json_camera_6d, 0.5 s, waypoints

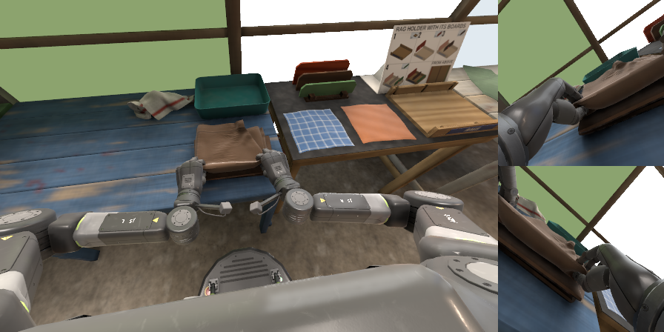R 50 -11 606, -17 -9 98, -25 -96 -13, 2, tips 21 44 122, 28 61 126, 4 60 125, -13 54 122, -28 55 109. L -159 12 584, -3 -13 99, 12 98 13, 1, tips 19 -44 123, 20 -62 127, 4 -58 126, -12 -51 120, -28 -53 109. Base. Head -8 52. Camera 1334, 1 -56 -83
{"right": {"position": [0.050, -0.011, 0.606], "rotation": [-0.954, 0.267, -0.136, -0.249, -0.959, -0.133], "gripper": 0.002, "thumb": [0.021, 0.044, 0.122], "index": [0.028, 0.061, 0.126], "middle": [0.004, 0.060, 0.125], "ring": [-0.013, 0.054, 0.122], "little": [-0.028, 0.055, 0.109]}, "left": {"position": [-0.159, 0.012, 0.584], "rotation": [0.992, -0.128, 0.012, 0.125, 0.983, 0.131], "gripper": 0.001, "thumb": [0.019, -0.044, 0.123], "index": [0.020, -0.062, 0.127], "middle": [0.004, -0.058, 0.126], "ring": [-0.012, -0.051, 0.120], "little": [-0.028, -0.053, 0.109]}, "base": [0.000, 0.000, 0.000], "head": [-0.139, 0.908]}

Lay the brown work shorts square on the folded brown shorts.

{"right": {"position": [0.050, -0.012, 0.605], "rotation": [-0.954, 0.267, -0.136, -0.250, -0.959, -0.134], "gripper": 0.012, "thumb": [0.014, 0.032, 0.125], "index": [0.020, 0.060, 0.125], "middle": [0.004, 0.060, 0.125], "ring": [-0.013, 0.060, 0.122], "little": [-0.028, 0.062, 0.109]}, "left": {"position": [-0.159, 0.012, 0.583], "rotation": [0.991, -0.130, 0.013, 0.127, 0.984, 0.129], "gripper": 0.013, "thumb": [0.014, -0.031, 0.124], "index": [0.021, -0.060, 0.125], "middle": [0.004, -0.060, 0.125], "ring": [-0.012, -0.061, 0.122], "little": [-0.028, -0.062, 0.109]}, "base": [0.000, 0.000, 0.000], "head": [-0.141, 0.908]}
